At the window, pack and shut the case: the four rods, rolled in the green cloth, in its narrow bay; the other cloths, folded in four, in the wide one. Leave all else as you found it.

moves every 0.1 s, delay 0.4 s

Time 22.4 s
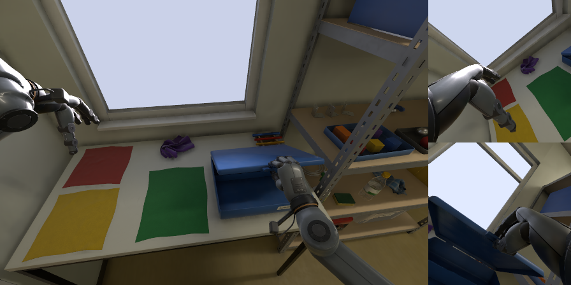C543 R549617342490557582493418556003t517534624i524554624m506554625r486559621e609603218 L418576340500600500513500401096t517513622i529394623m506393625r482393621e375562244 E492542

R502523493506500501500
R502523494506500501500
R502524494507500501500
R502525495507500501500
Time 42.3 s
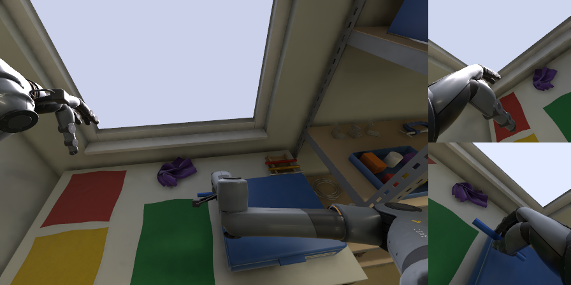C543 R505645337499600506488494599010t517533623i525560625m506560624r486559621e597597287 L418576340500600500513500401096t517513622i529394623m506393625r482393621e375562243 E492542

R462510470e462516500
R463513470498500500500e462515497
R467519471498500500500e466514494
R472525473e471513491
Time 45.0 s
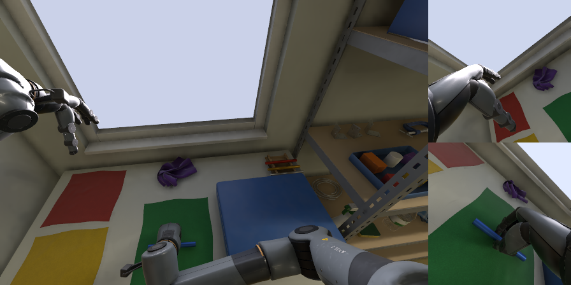C543 R464671304500600499489501599010t517533623i525560625m506560624r486559621e558617283 L418576340500600500513500401096t517513622i529394623m506393625r482393621e375562243 E492542

R500500500
hold
R500500500
hold
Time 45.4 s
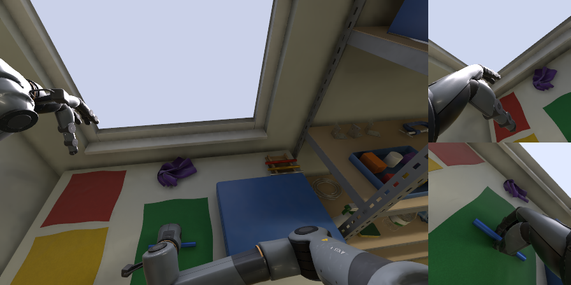C543 R464672304500600499489501599010t517533623i525560625m506560624r486559621e558617283 L418576340500600500513500401096t517513622i529394623m506393625r482393621e375562243 E492542

hold
hold
E502503
E512520
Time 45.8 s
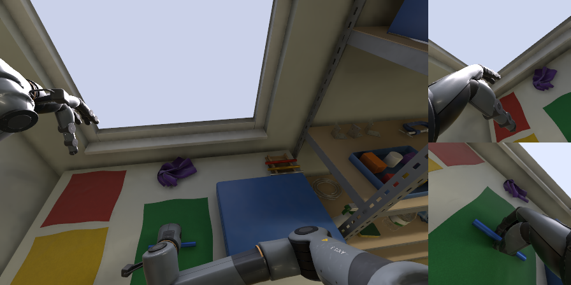C543 R464672304500600499489501599010t517533624i525559625m506560624r486559621e558617283 L418576340500600500513500401096t517513622i529394623m506393625r482393621e375562243 E492542

E528546
E540566
E541567
E529547
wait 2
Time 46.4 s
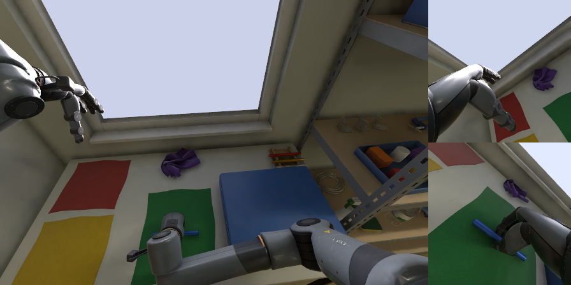C547 R467670306500600499493501600010t517533624i525559625m506560625r486559621e560615281 L423575344500600500509500400096t517513622i529394623m506393625r482393621e376560250 E494546

hold
hold
hold
hold
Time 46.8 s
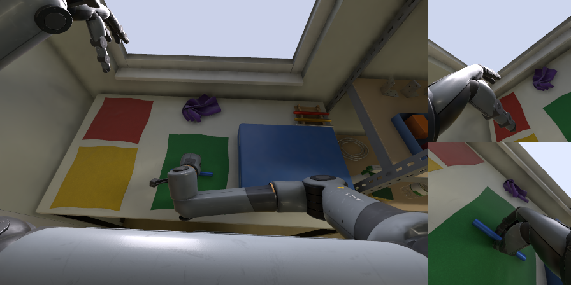C560 R479666313500600499508501600010t517533624i525559625m506560625r486559621e567610275 L440570357500600500494500400096t517513622i529394623m506393625r482393621e380555270 E503559

Rt502522492i499487495
Rt502516495i499491497m500497499r500500499
Rt501504498i500500498m500502499r500504500
Rt500496500i501505500m500505500r500505500
Rt500495500i501506500m500505500r500505500
Rt500494500i500505500m500504500
Ri500504500m500502500
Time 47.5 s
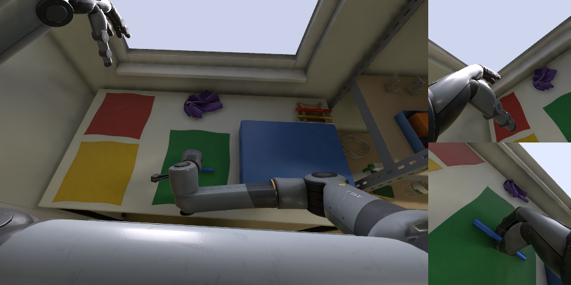C561 R480666313500600499508501600010t517533624i525560625m506560625r486560621e567610275 L441570357500600500494500400096t517513622i529394623m506393625r482393621e380555271 E503560

Rt500499500i500502500
Ri500500501
Rr500498500
Rt500505499i500498499m500499500r500495500
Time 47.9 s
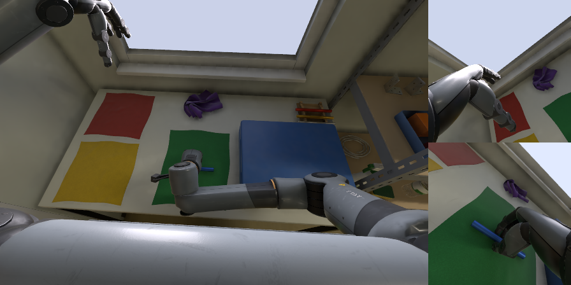C561 R480666313500600499508501600021t517528623i525566624m506566624r486565621e567610275 L441570357500600500494500400096t517513622i529394623m506393625r482393621e380555271 E503560

Rt500501500i500499499r500501500
Rr500502500
hold
Rt500498500
Rt500499500m500501500
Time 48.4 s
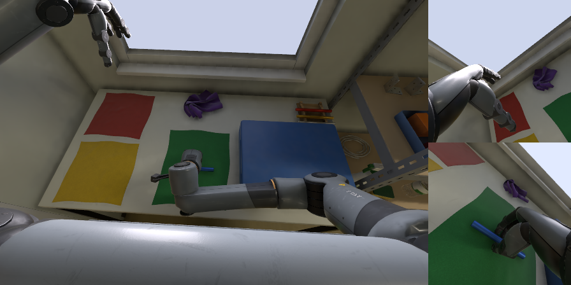C561 R480665313500600499508501600021t517528623i525566625m506566624r486564621e567610275 L441570357500600500494500400096t517513622i529394623m506393625r482393621e380555271 E503560

R500497500
R500494500
R500490500
R501487500
R500485500
